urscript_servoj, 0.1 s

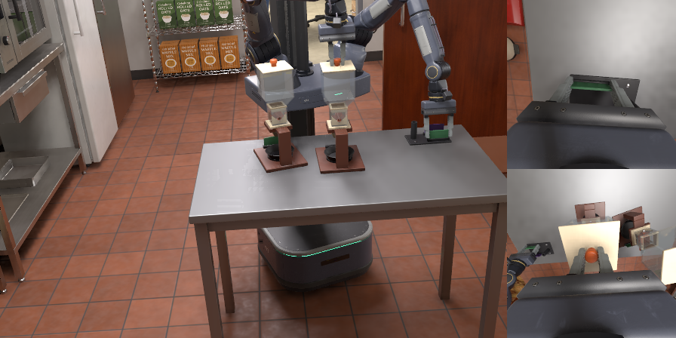R joints -1 36 34 71 -36 90 55, 516 -111 1158, 0 0 -100, -34 -94 0, 23. L joints 0 52 -20 94 13 19 -44, 542 274 832, 23 -8 -97, -34 -94 0, 69. Torso joints 571. Base. Camera 2163 -929 1701, -86 26 -44, 33 94 -8
servoj([-0.0160, 0.6281, 0.6006, 1.2376, -0.6353, 1.5727, 0.9671]) # right
rq_move(203) # right
servoj([0.0034, 0.9129, -0.3571, 1.6394, 0.2230, 0.3396, -0.7749]) # left
rq_move(94) # left
set_torso([0.571])
set_base([0.000, 0.000, 0.0000])

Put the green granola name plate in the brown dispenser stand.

servoj([-0.0036, 0.6385, 0.5920, 1.2706, -0.6385, 1.5342, 0.9723]) # right
rq_move(223) # right
servoj([0.0028, 0.9153, -0.3580, 1.6355, 0.2230, 0.3434, -0.7735]) # left
rq_move(108) # left
